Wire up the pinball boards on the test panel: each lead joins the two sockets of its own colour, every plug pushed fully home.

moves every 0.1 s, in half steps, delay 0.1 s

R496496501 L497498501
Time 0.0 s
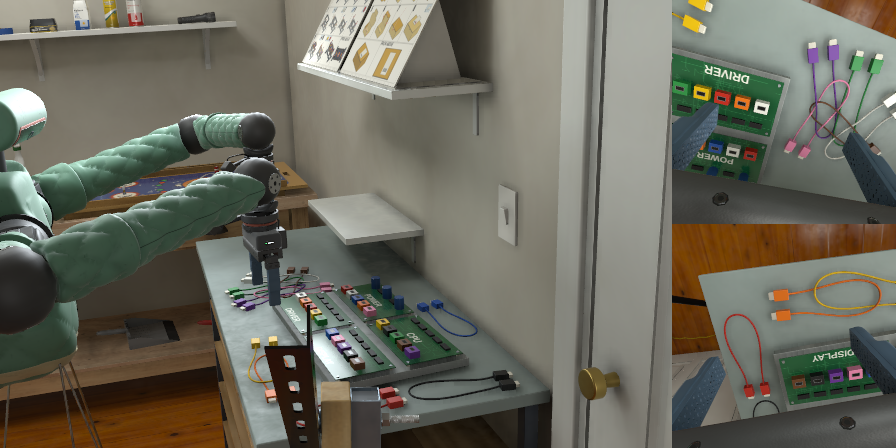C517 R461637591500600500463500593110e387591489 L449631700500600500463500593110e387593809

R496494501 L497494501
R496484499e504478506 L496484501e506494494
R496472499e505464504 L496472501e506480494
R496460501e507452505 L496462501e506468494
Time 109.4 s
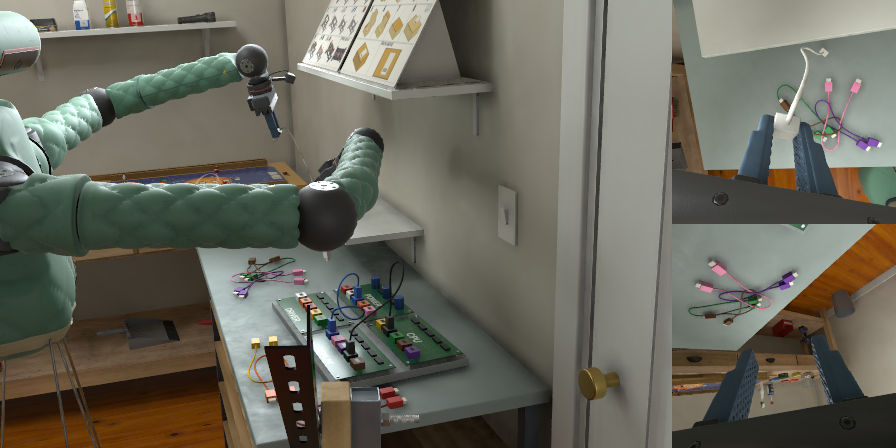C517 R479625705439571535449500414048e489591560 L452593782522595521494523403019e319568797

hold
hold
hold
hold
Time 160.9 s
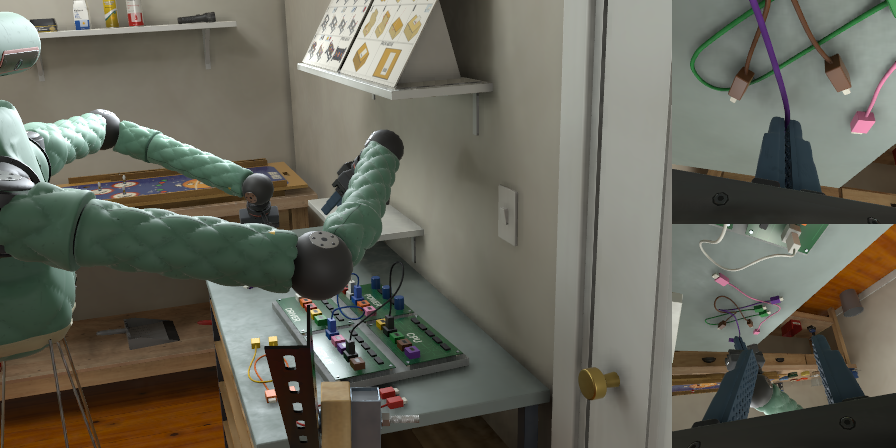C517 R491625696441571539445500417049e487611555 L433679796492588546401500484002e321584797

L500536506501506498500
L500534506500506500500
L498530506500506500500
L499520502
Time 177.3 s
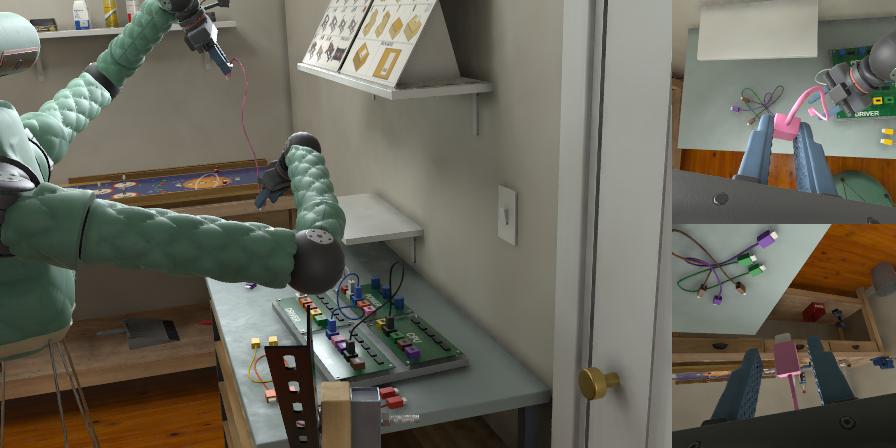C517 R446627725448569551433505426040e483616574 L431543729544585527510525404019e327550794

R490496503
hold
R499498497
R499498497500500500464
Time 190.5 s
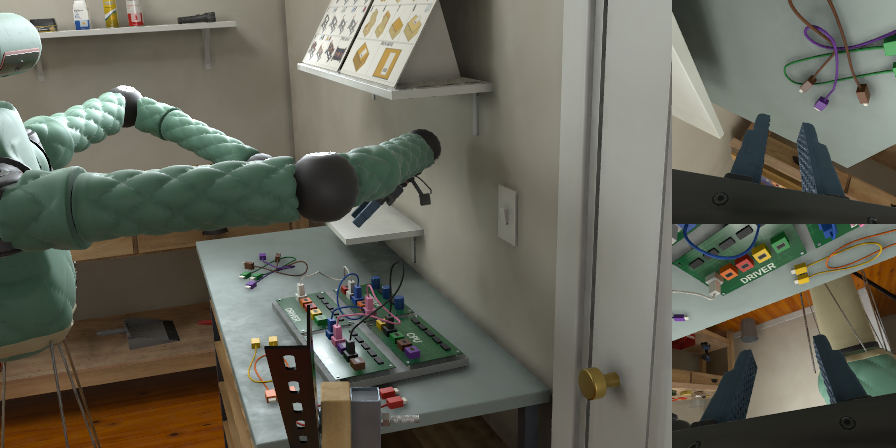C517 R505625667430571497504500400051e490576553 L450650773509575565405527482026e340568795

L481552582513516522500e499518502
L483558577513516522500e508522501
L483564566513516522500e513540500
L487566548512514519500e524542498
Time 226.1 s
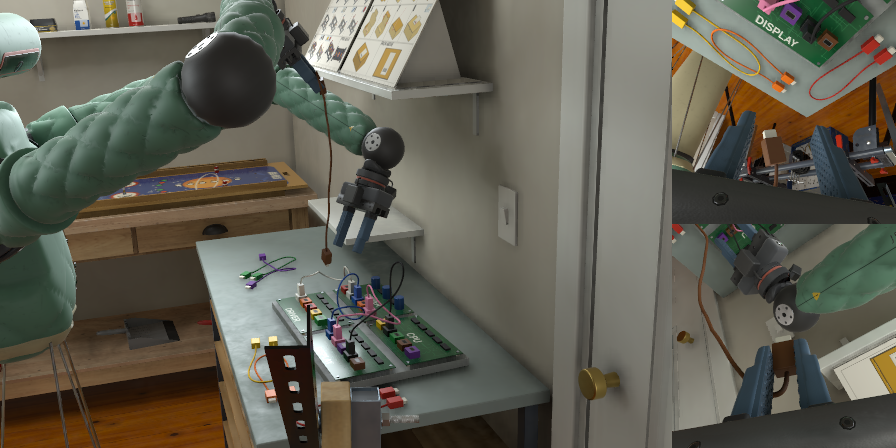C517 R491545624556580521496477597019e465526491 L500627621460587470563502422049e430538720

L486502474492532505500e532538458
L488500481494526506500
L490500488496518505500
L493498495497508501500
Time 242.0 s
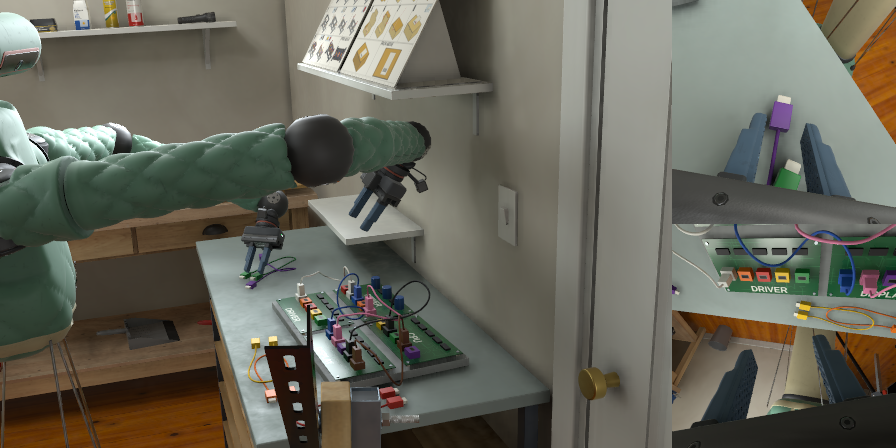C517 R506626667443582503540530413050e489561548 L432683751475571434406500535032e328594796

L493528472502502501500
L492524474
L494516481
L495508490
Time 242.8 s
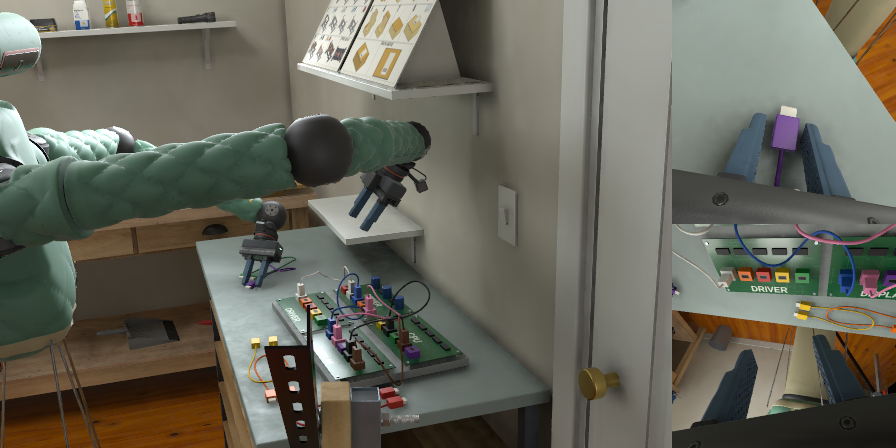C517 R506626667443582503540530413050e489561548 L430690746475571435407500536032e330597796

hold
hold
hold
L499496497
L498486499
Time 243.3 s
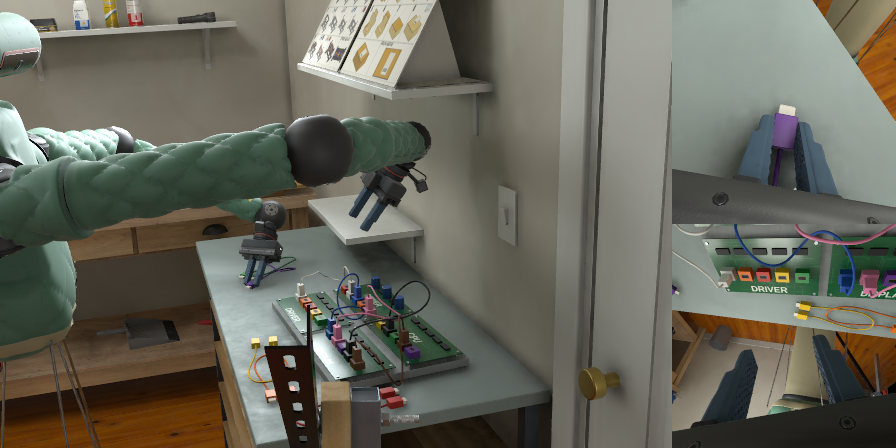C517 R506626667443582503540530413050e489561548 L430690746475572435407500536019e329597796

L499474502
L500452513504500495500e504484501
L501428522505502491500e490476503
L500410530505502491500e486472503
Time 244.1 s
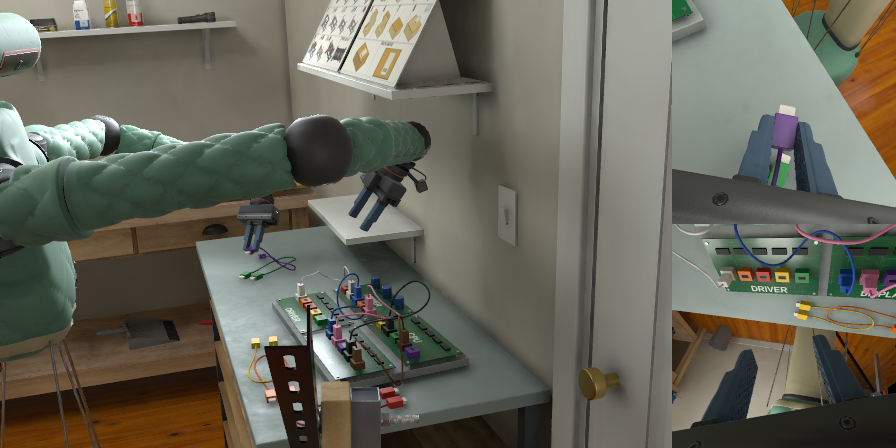C517 R506626667443582503540530413050e489561548 L431665755480577439408507538019e319587797

L501398539507504488500
L501396539507504488500e493474502
L502398537507504488500
L504396531509504488500
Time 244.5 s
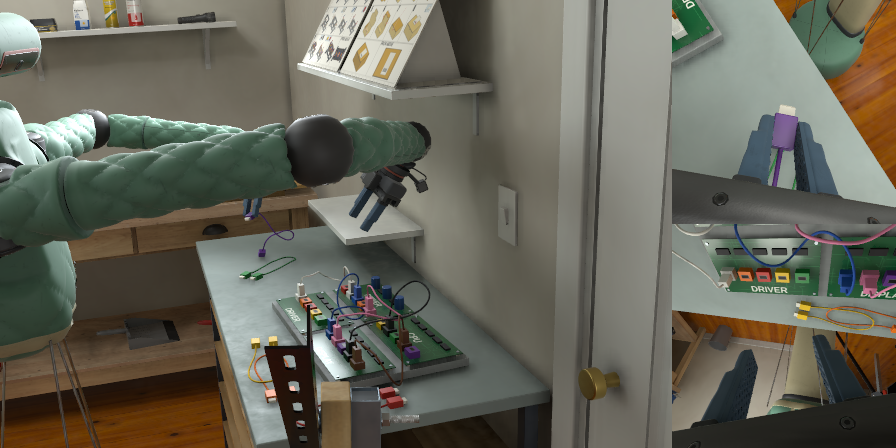C517 R506626667443582503540530413050e489561548 L432643764486581443410513541019e312582797

R499498496 L503398522509504488500
L504398512509504488500
L506400502509504488500
L505404491509506488500e517478500
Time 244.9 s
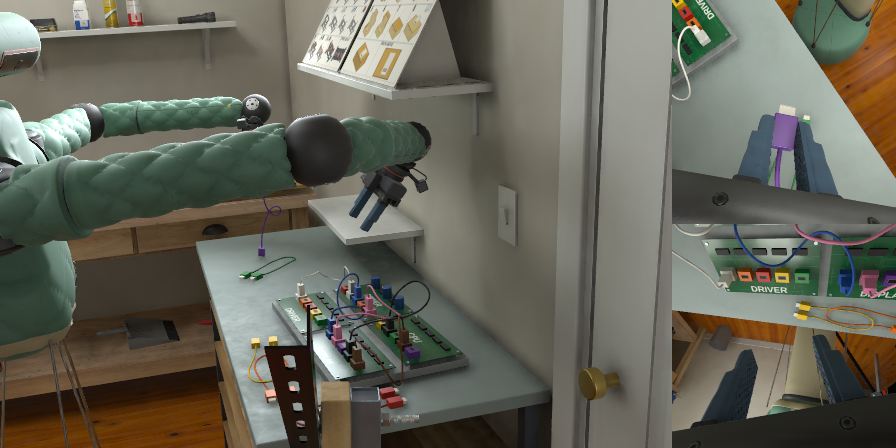C517 R506626667443582503540530413050e489561548 L433618770493586450413520545019e309577797

L507408481509506488500e517474500
R495496502498502499500 L509412469509506488500
R491496512497502501500 L510416459509504488500
R489496526495506502500 L510420448509504488500
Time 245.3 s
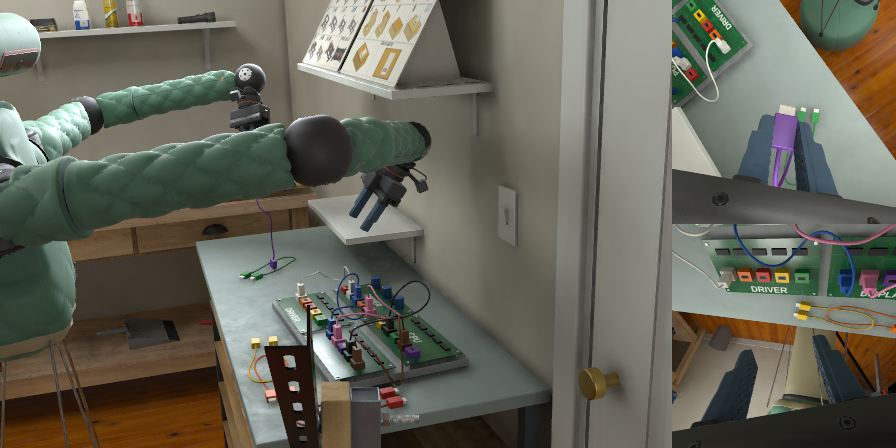C517 R506626667443582503539530413050e489561548 L434601766499589455417524550019e310573797

R483498536494508504500 L511418440509506486500
R479496546492510505500 L512422432509506488500
R476496555490514505500 L511418421509504488500
R474496561490514505500 L512416419509504488500e548466496
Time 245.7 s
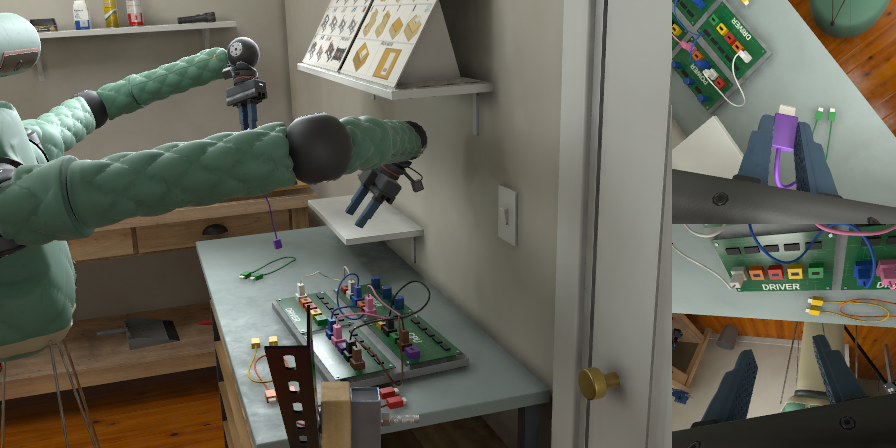C517 R502626677440580502532526409050e488561560 L438582752506592462422528555019e316568797

R472496560489514507500 L512418419509506488500e551464495
R475496559489514507500 L511420423509506488500e553466494
R474496561489514507500 L511418421509504488500e557460491
R474496561489514507500 L511418428508504490500
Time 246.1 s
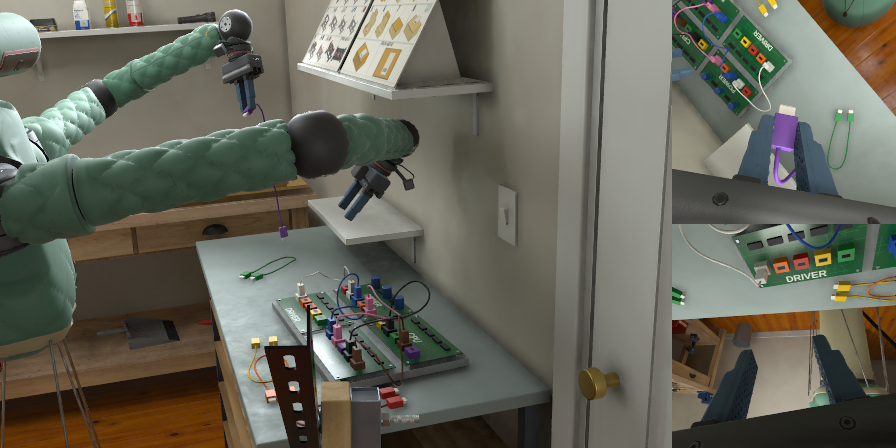C517 R497626691437577501521519404050e486562574 L440565736513594468426531560019e325559795

R472498560487514506500 L509418433508504490500
R473496558488512504500 L508422441507504492500
R475494559490512505500 L508428448506504494500
R475494559490514505500 L506444453505504493500
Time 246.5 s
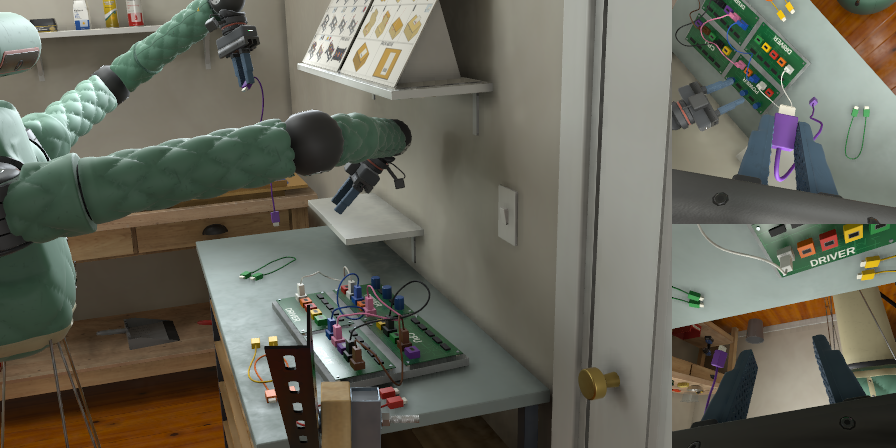C517 R492626705433575500511510401050e483564588 L443548722519595473430532564019e336550792

R473496556489512507500 L504462459505502493500e529476489
R478496549490510505500 L503480467504502495500
R481496542492510504500 L501490473503502497500
R486498527495506502500 L500498481
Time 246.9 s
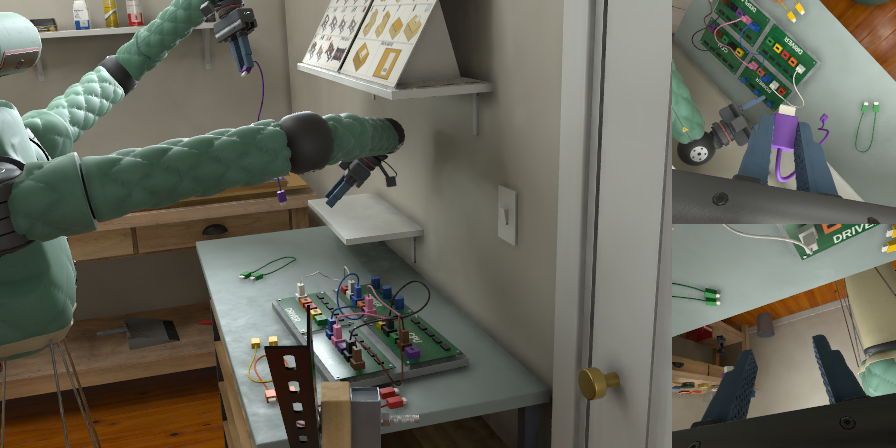C517 R488625716430572500503503400050e480566598 L444541716522594476433533566019e339546791

R491498514497504501500 L501496485501500498500
hold
hold
R498496495500500500500
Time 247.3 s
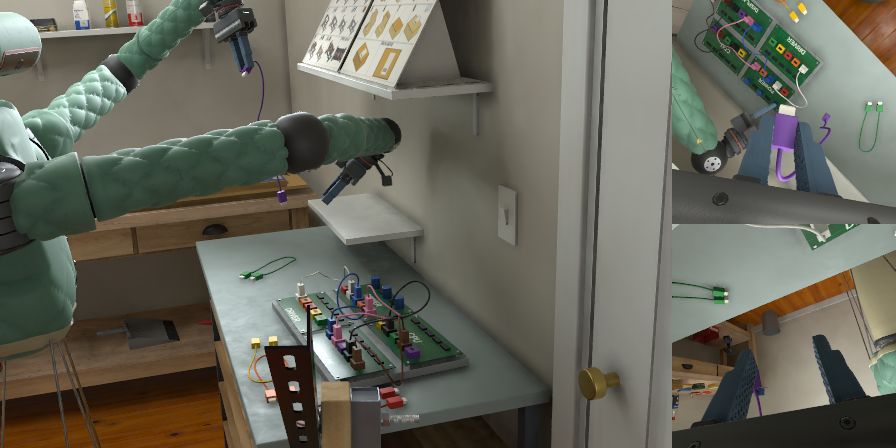C517 R486625721430571501499500400050e478567602 L445541713523594476433533567019e340545790

hold
hold
L499498497
hold
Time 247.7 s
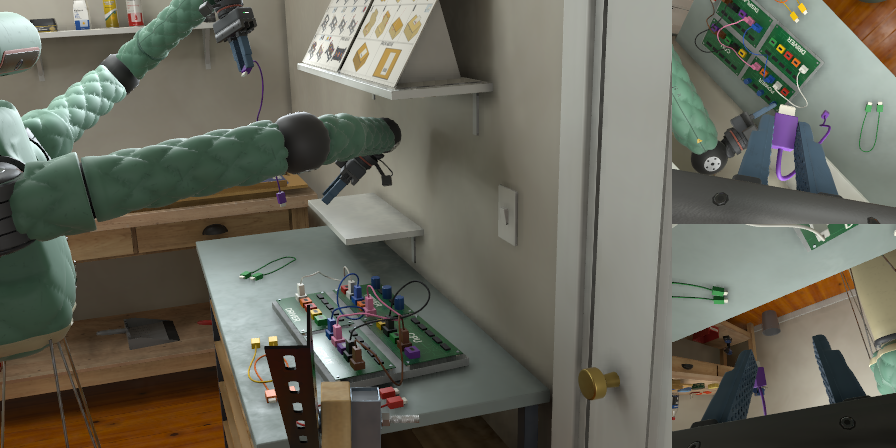C517 R486625721429571501499500400050e478567602 L444541713523594476433533567019e340545790

hold
hold
hold
R499496497
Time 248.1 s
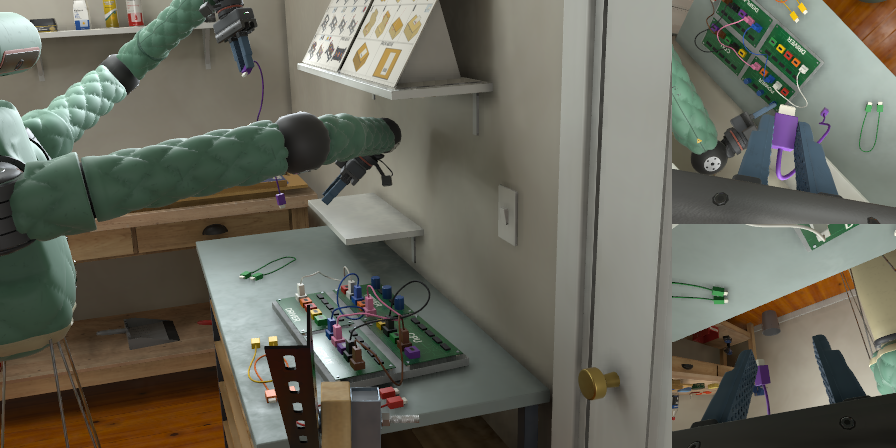C517 R486625721429571501499500400050e478567602 L445541713523594476433533567019e340545790

hold
hold
hold
hold
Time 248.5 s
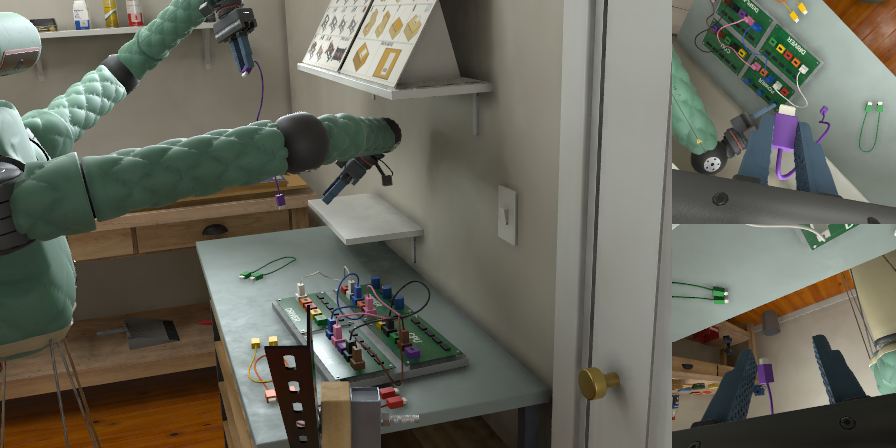C517 R486625721429571501499500400050e478567602 L445541713523594476433533567019e340545790

hold
L498496495
hold
hold
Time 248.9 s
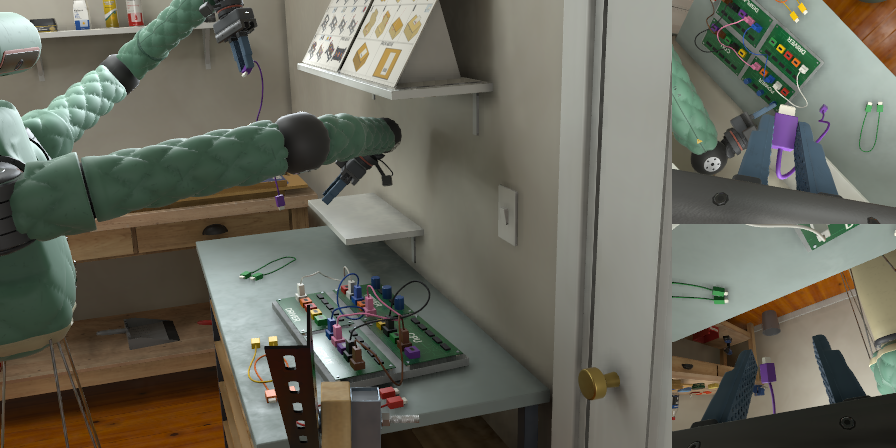C517 R486625721429571501499500400050e478567602 L445541713523594476433533567019e340545790

hold
hold
hold
hold
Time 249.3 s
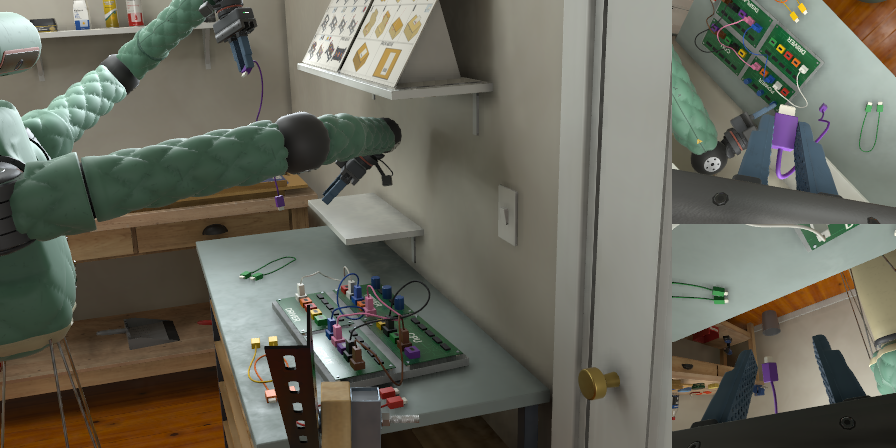C517 R486625721429571501499500400050e478567602 L444541713523594476433533567019e340545790

hold
hold
hold
hold
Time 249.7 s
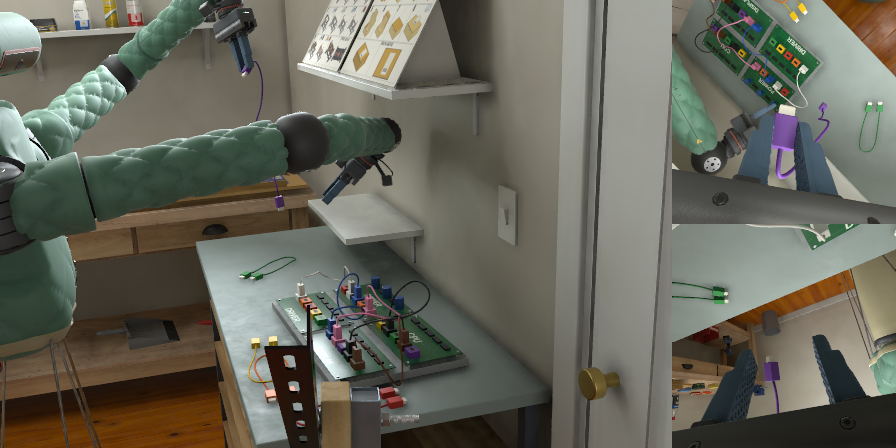C517 R486625721429571501499500400050e478567602 L445541713523594476433533567019e340545790

hold
hold
hold
hold
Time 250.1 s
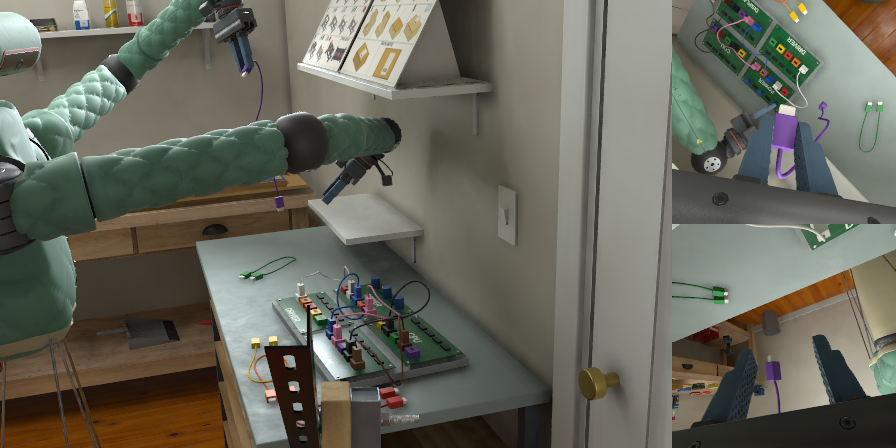C517 R486625721429571501499500400050e478567602 L444541713523594476433533567019e340545790

hold
hold
hold
hold
R490498505500494500500
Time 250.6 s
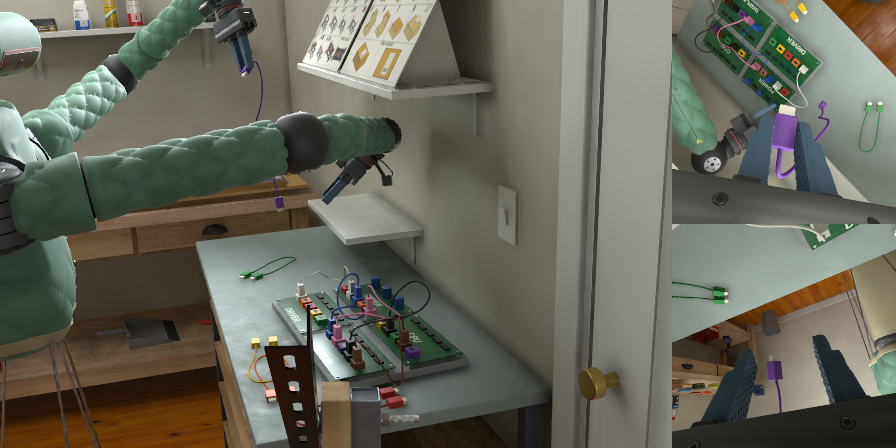C517 R486625721429571501499500400050e478567602 L444541713523594476433533567019e340545790

R479500516501488498500
R464504530499478497500
R455506537499472496500
R444506537501468498500
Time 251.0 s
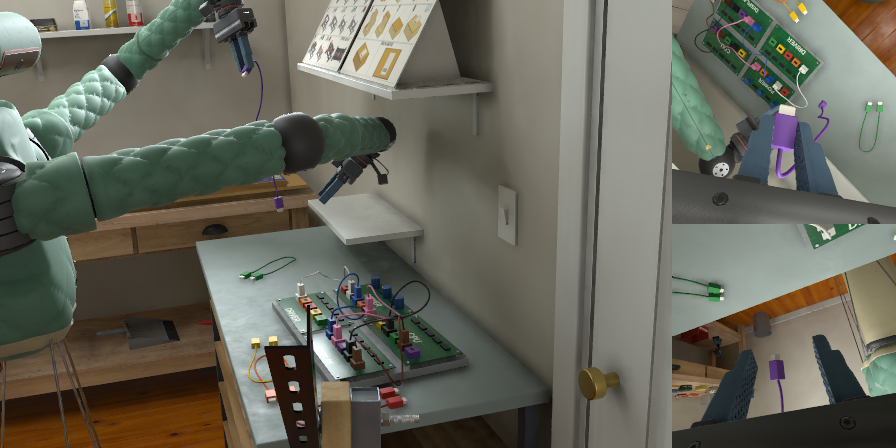C517 R481626726431572492511500401050e472568614 L445541713523594476433533567019e340545790

R446504527500468500500
R443506516500468500500e446522585
R446504508499470502500e448520573
R457500501499476502500
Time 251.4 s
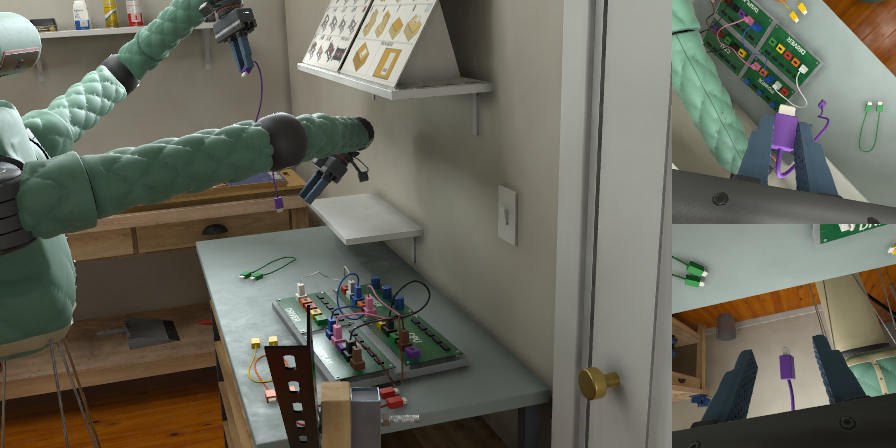C517 R471628733434572478532500405050e466569624 L444541713523594476433533567019e341545790

R468500501499484502500
hold
R494498498500498500500
hold
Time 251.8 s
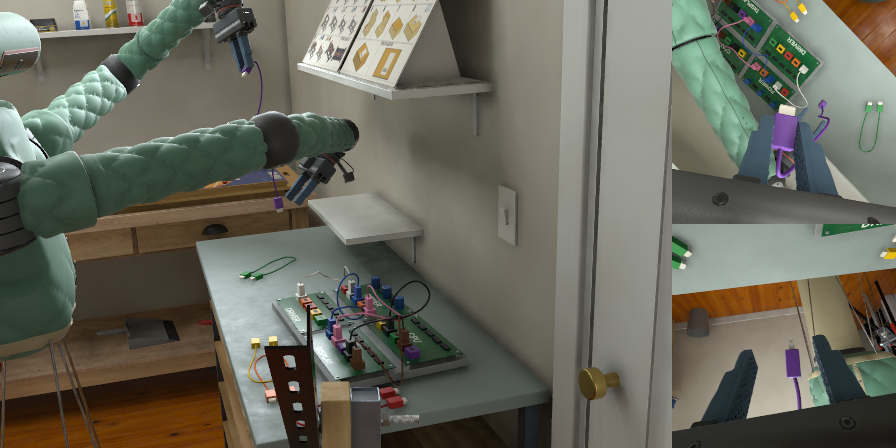C517 R464629734437571469544500410050e462569629 L444541713523594476433533567019e341545790

hold
R493498491499502496500
R486498486497502490500
R480496480495504485500
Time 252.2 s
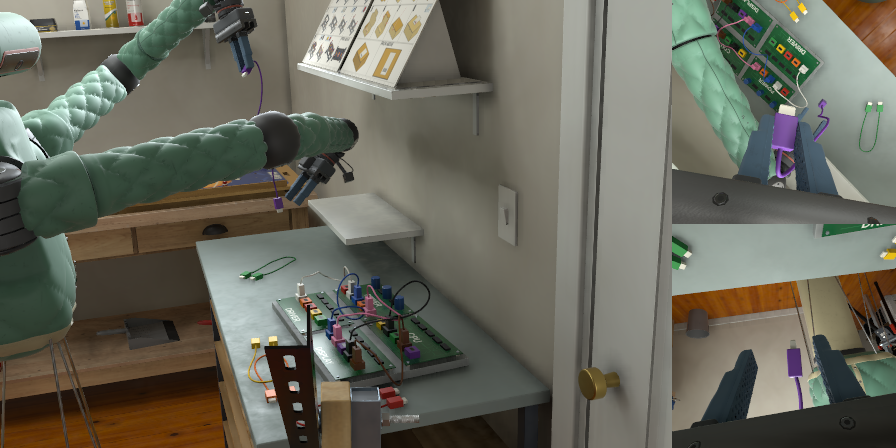C517 R463629734437571469544499410050e463569629 L445541713523594476433533567019e341545790

R472498477493506483493
R470498477495506485500
R469498480497502490490
R476500485
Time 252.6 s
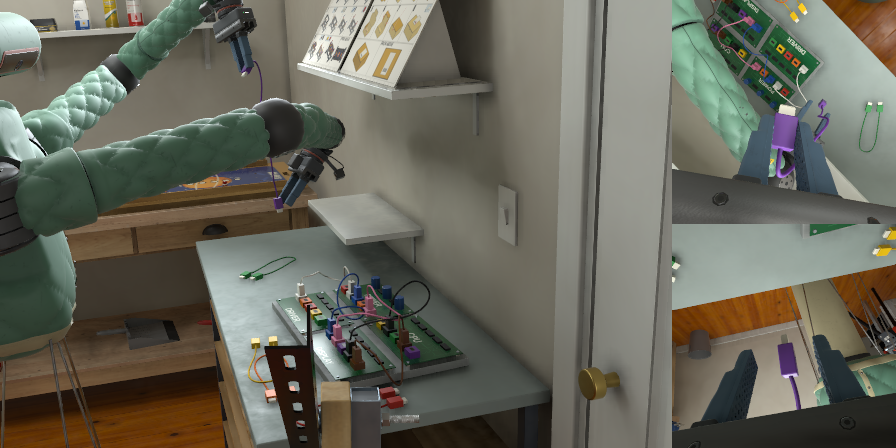C517 R458629730445577468540490409049e465562624 L444541713523594476433533567019e341545790

R484500490498500499496
R490498492
hold
hold
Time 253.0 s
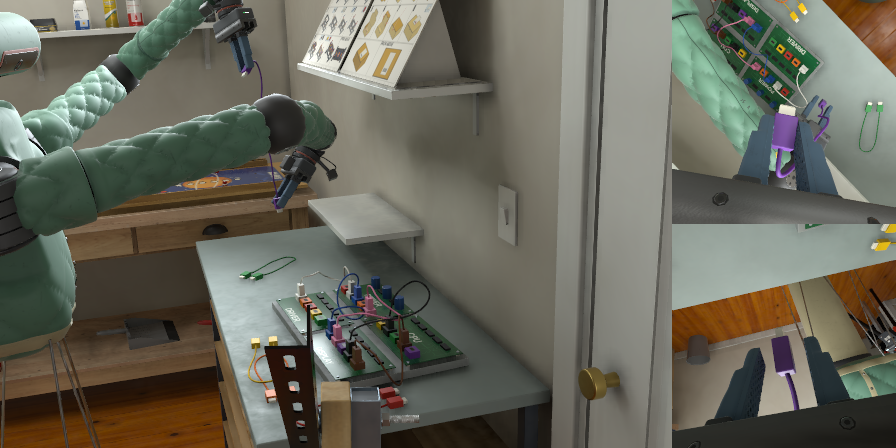C517 R454630728446577466540488409036e466560622 L445541713523594476433533567019e341545790

R497496497502500501464
hold
hold
hold
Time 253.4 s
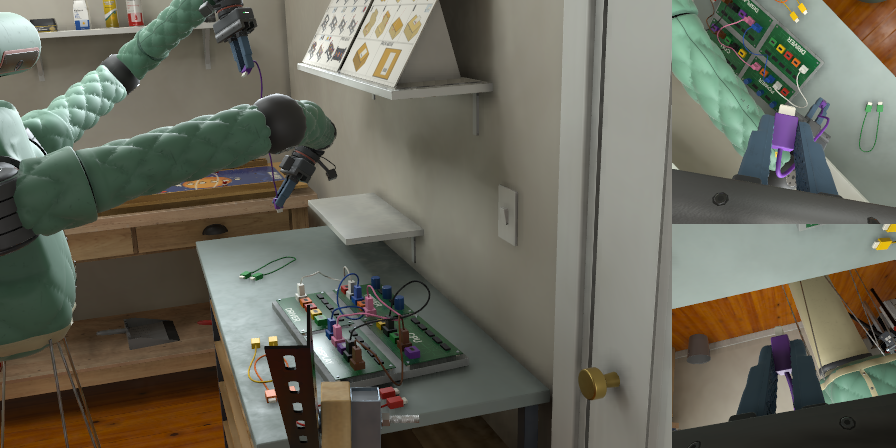C517 R454629728446577467540489409013e466560622 L444541713523594476433533567019e341545790

R500498494501502498500 L499498496
R507498481501506496500 L503508486503502499500
R519498466502510494500 L508520473506502496500
R536498443501516492500 L517538453507502492500
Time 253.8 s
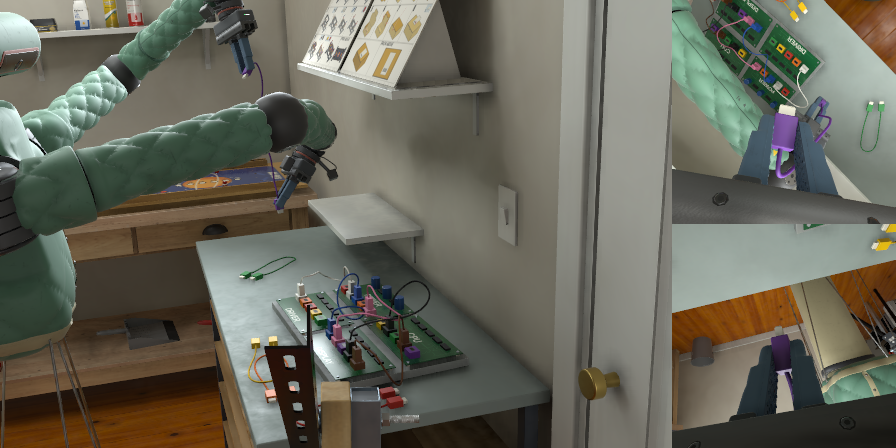C517 R455630726446578469537489408013e467559619 L445543712523594477434533568019e341545790

R547498423502522488500e536480430 L526552439510504491500e532508494
R555498411505528487500e538474412 L530562430512506491500e541508493
R558498410504530489500e538480407 L530564428512506490500e546510491
R555498411504528489500e533486410 L530566430510506489500e548512490
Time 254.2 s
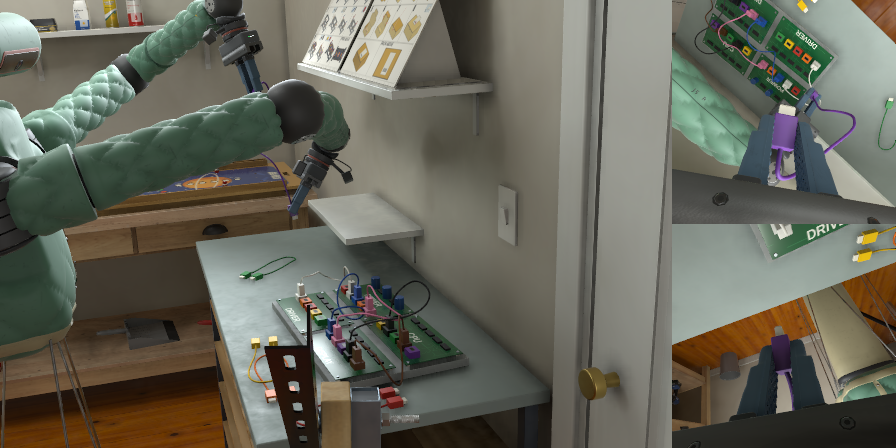C517 R468630706449584482515489402013e478550594 L452558697530594485439531573019e351545788

R555498413504528489500e527486408 L528566434510506489500
R555500411505530491500e524490403 L526568433513506488500
R557498412506530494500 L527566431512504490500
R559498408505532493500 L530568428512506490500
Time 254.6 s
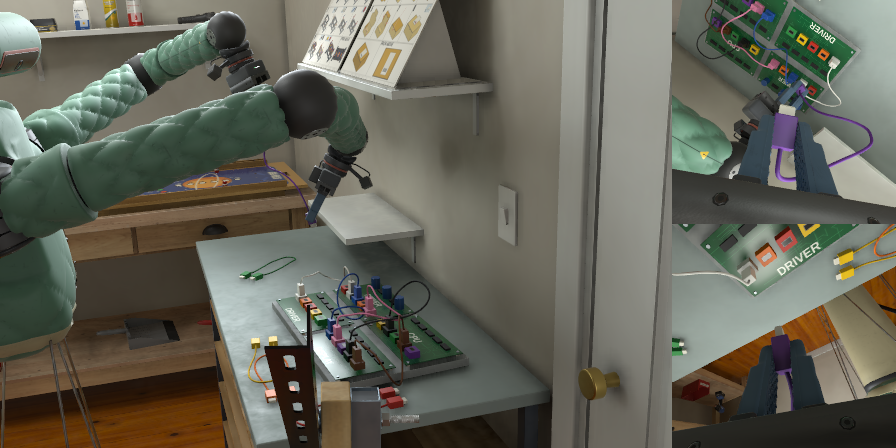C517 R481631687452588497492492401013e484544569 L459573682537592492445529578019e363545784

R558498410505530493500 L532566429512506490500
R558498410506530496500 L530566430512506490500
R555498411508530496500 L530566430512506490500e579512463
R557496412508532496500 L530566430512504490500e581510457
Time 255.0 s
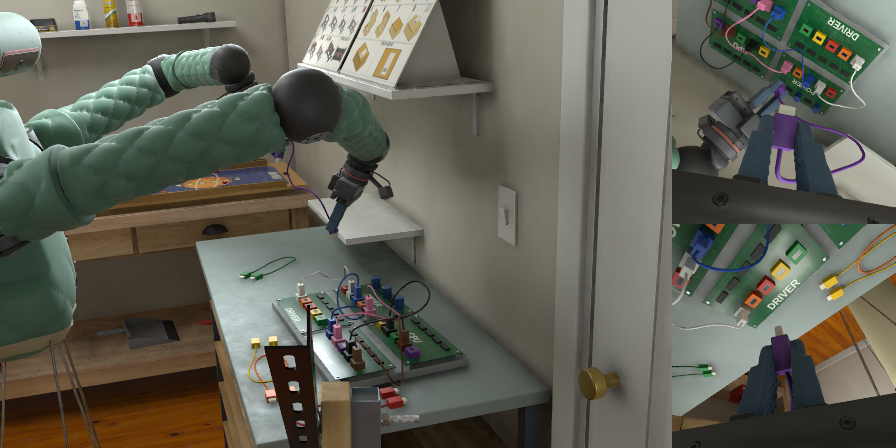C517 R494631668457589512469497405013e485542544 L466589667544590498451525583019e380547776

R555496411507532498500 L528564429512504490500e583510451
R556498410508530501500 L528566429512506490500
R557496412508530503500e494520417 L530566430514506490500
R558498410508530503500e489516419 L530566430513504492500
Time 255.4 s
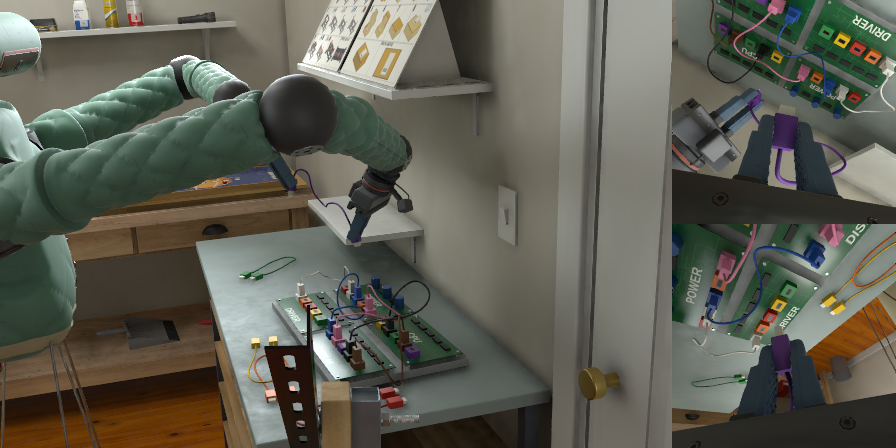C517 R506631649461588527447502415013e482543521 L473604652551586506456520587019e398548765

R558496410508530503500e487522419 L529566432513504492500
R557496412509530503500e486532421 L529568432514506490500
R555496413509530505500e485534424 L529566432512506490500
R555496413510530508500e485538431 L526566435512504491500
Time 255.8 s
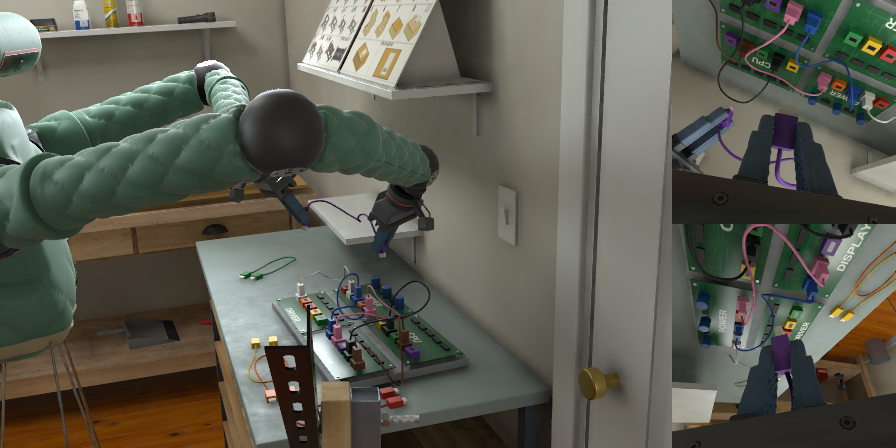C517 R520631629466585541429506430013e477547500 L480620636556582512460514591019e416552749

R553500417510530508500e486538440 L524568440514504490500
R546520432510528508500e490546452 L522576451514504490500
R535540449509528510500e495550466 L515578463513504492500
R525566466511528510500e503562480 L511586474512504491500
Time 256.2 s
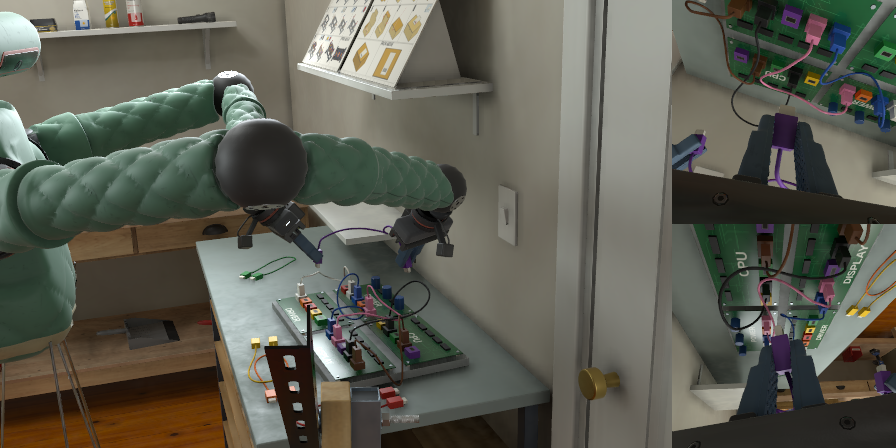C517 R531636613471579554415505448013e473554486 L486637625562576519463506593019e429559733

R515584482511526510500e508570490 L509590482512504491500
R508596490509522510500e513576500 L510592489511504493500
R505594498509518510500e512572507 L512590491510504495500
R497592508506512506500e518564521 L515586499
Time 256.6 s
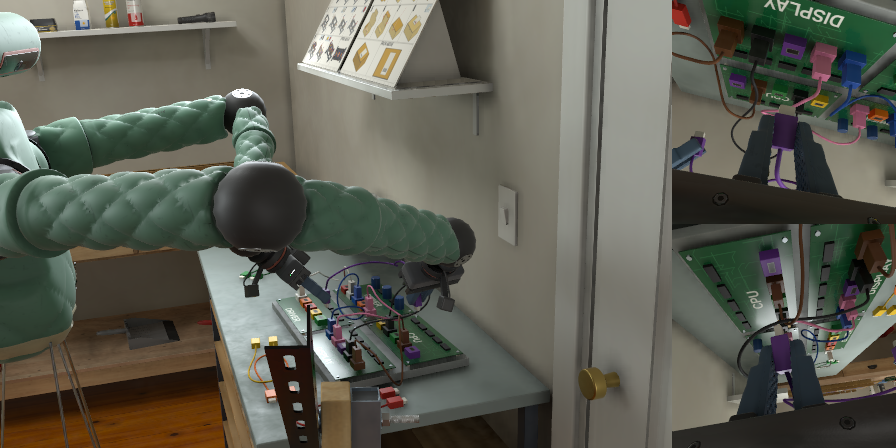C517 R534656610475572565407501463013e473567482 L489657621566571524466500594019e436570724

R491588518503508503500 L519580505
R488566528 L524562511
R487544529 L524540511
R487526523 L518522509
